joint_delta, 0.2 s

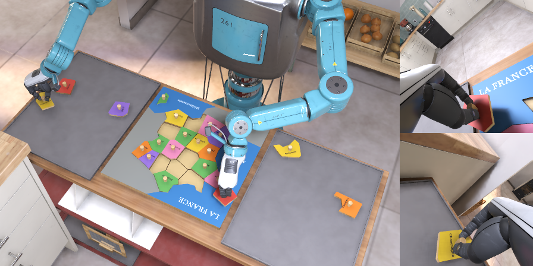R joints 80 55 -81 68 44 -77 91, 587 -529 68, 0 0 -100, 35 -94 0, 3, tips 15 33 124, 16 56 126, 6 44 63. L joints 86 30 -89 82 42 -73 78, 641 187 85, 0 1 -100, -95 -31 -1, 2, tips 15 -35 124, 16 -58 125, 7 -45 62. Torso joints 264. Base. Camera 1258 395 1281, -52 -25 -81, -45 90 1

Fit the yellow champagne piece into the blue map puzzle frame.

R500499500499500501499497t501508498i501492498m500500500 L500403496476484421590498t501491497i501509497m500500500
